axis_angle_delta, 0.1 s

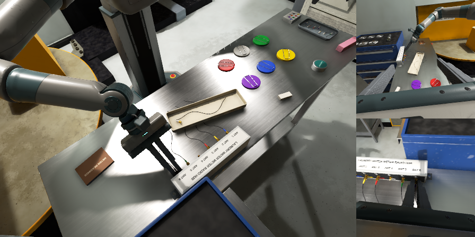R 719 -394 35, 65 5 -76, -9 -99 -14, 7. L 645 162 292, -6 -92 -38, -100 4 5, 128. Camera 900 -472 600, -46 30 -84, 67 74 -10

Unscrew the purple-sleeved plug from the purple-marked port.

right position: 0.1 0.1 -0.3; rotation: -1.00 0.08 0.02 32.6; gripper: 0.0
left position: 0.0 0.0 0.0; rotation: -0.77 -0.61 -0.21 0.1
